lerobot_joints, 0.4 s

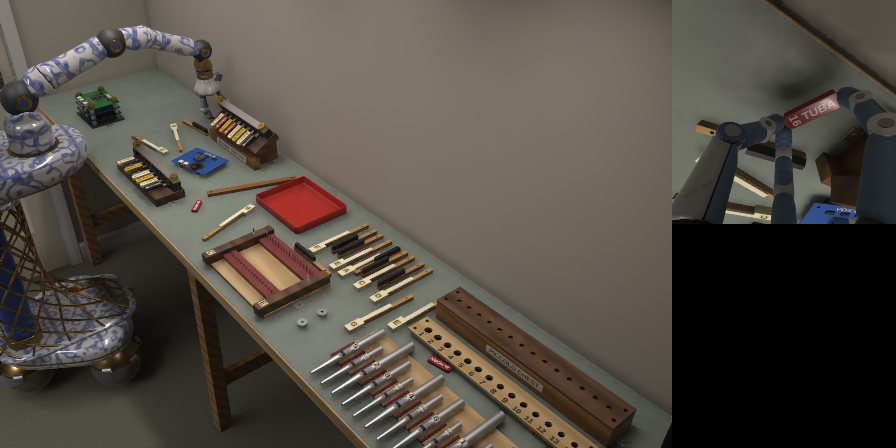R joints 0 65 -2 48 1 66 87, 694 -5 43, 1 -1 -100, 3 -100 1, 39, tips 0 -8 146, 57 33 148, -7 4 147. Torso joints 580. Base. Camera -274 -2200 1153, 47 67 -57, 81 -58 -2
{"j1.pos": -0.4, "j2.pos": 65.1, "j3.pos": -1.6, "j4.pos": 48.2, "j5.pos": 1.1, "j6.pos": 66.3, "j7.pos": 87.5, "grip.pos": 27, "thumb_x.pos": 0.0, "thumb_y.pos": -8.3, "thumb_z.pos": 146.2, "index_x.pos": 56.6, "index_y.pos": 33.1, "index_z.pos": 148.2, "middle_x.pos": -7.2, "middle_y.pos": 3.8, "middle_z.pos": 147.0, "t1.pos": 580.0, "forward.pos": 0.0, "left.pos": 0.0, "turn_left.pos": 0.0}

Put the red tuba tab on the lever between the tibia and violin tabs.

{"j1.pos": 0.4, "j2.pos": 55.6, "j3.pos": -1.6, "j4.pos": 58.7, "j5.pos": 0.7, "j6.pos": 65.3, "j7.pos": 84.8, "grip.pos": 17, "thumb_x.pos": 0.0, "thumb_y.pos": -5.9, "thumb_z.pos": 144.9, "index_x.pos": 46.7, "index_y.pos": 27.2, "index_z.pos": 149.3, "middle_x.pos": -2.6, "middle_y.pos": 4.6, "middle_z.pos": 145.5, "t1.pos": 580.0, "forward.pos": 0.0, "left.pos": 0.1, "turn_left.pos": 0.0}
